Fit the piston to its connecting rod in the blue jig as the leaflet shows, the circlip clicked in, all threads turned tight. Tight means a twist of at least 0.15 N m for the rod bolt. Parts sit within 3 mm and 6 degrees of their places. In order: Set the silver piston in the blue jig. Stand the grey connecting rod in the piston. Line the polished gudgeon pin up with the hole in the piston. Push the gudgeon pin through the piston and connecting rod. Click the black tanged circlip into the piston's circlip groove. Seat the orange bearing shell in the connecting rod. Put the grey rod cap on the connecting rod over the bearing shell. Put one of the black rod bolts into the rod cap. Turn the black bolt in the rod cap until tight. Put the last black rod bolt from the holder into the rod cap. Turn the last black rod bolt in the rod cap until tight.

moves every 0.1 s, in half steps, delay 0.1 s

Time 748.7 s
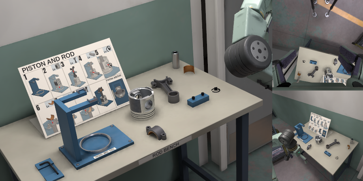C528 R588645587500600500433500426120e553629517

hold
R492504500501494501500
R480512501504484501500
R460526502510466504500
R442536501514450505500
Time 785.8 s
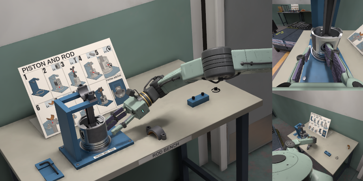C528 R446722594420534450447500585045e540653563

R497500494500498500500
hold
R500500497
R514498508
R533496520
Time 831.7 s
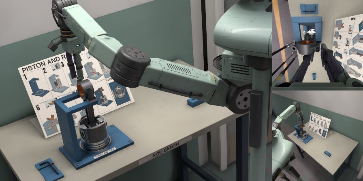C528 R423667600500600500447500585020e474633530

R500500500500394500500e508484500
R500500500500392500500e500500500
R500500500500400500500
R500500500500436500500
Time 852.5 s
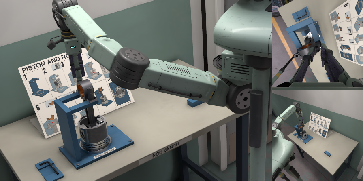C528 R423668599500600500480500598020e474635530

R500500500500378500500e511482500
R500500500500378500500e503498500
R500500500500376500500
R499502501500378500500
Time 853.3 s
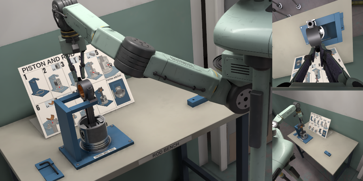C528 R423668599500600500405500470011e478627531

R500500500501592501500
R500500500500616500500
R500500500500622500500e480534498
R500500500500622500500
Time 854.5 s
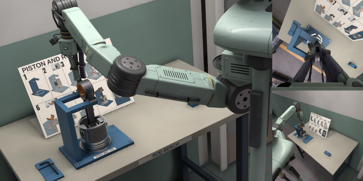C528 R423668599500600500540500592010e471640530

R501500499500532500500
R500500500500462500500
R500498500500408500500
R500498500500384500500
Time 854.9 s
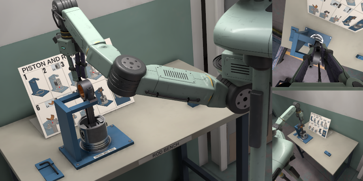C528 R423668599500600500553500585020e471640530

R501498501500376500500
R501500501500374500500
R501500501500378500500
R500500500500378500500
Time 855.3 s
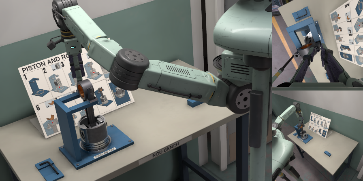C528 R423668599500600500479500598020e473635530

R500500500500378500500
R500500500500376500500e508486500
R500500500500378500500e501500499
R500502500500376500500
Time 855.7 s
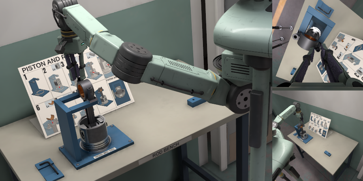C528 R423668599500600500406500535020e476631530

R500502500500388500500
R501500501501428501500
hold
R500500500500494500500
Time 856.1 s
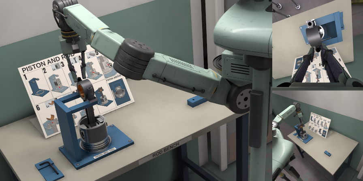C528 R424668599500600500404500471020e477628530

hold
hold
R500500500500496500480
R497502500500500500500
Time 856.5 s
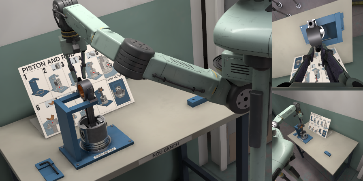C528 R423668599500600500404500470020e478628530

R499502499500542500500
R500500500500592500500
R500500500500616500500
R500500500500624500500
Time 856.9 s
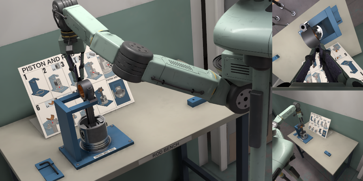C528 R423668599500600500401500510010e477630530

R500500500500624500500
R500500500500626500500e484532499
R500500500500626500500
R500500500501624499500
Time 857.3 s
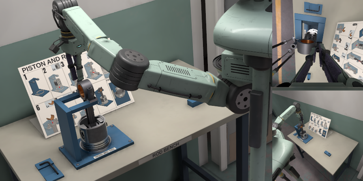C528 R423668599500600500445500583009e473635530

R500500500501624499500
R500500500500624500500
R500500500501624501500e494512500
R500500500500616500511e501498499
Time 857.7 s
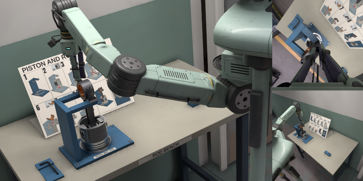C528 R423668599500600500530500595009e471640530

R500500500500578500500
R500498500500530500500
R501498499501464499500
R501496499501410499500
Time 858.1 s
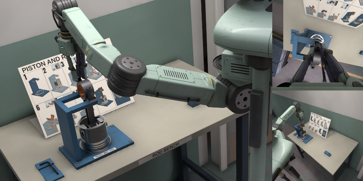C528 R423668599500600500567500575020e471640530

R500498500500382500500
R501500501500376500500
R501500501500378500500
R501500499500376500500
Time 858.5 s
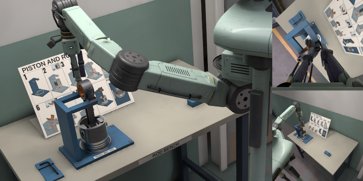C528 R423668599500600500490500600020e473636530

R500500500500378500500
R500500500500376500500e510480501
R501500501500374500500e501496501
R501500501500376500500
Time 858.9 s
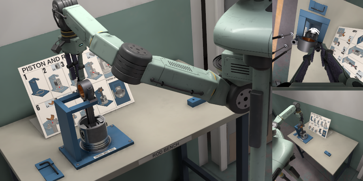C528 R423668599500600500416500555020e476631530

R499502501501378499500
R499502501500384500480
R500502500500422500500
R500502500500472500500
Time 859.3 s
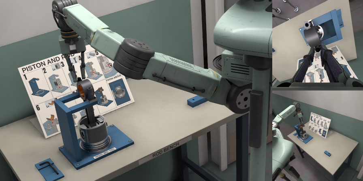C528 R423668599500600500403500475015e478628530

R500500500500538500500
R500500500500592500500
R500500500500618500500
R501500499500624500500
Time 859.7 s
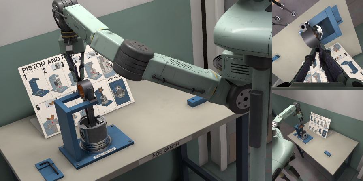C528 R423668599500600500401500511010e477629530

R500500500500622500500
R500500500500624500500
R500500500501624499500e484534499
R500500500501624499500
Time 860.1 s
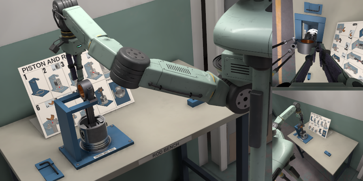C528 R423668599500600500445500583010e474634530

R500500500501624499500
R500500500501624501500
R500500500501622501500
R500500500500616500510
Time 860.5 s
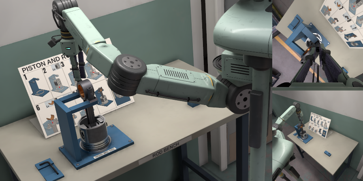C528 R423668599499600500531500595010e471640530

R500500500500578500500e499502501
R500500500501528499500
R501498499501466499500
R500498500500414500500
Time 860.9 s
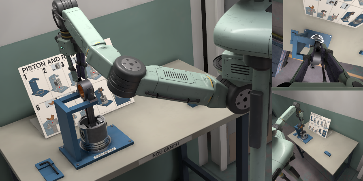C528 R423668599500600501567500574020e471641530

R500496500500390500500
R500498500500384500500
R500500500500384500500
R503500500499386499500
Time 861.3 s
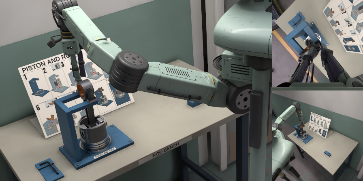C528 R423668599500600500497500600020e473637530

R503500500501384499500
R500500500500384500500
R500500500500384500500
R500500503500384500500e501496501
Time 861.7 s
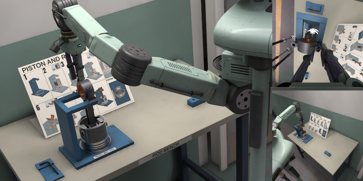C528 R423668599500600500425500566020e475632530

R501504501500384500500
R499508501500392500496e501496499
R500506500500424500500
R500504500500464500500
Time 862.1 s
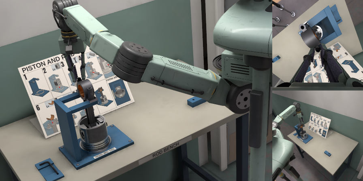C528 R423669599500600500400500494016e476630530

R499502499500490500500
R500500500
hold
hold
R500500500500496500484
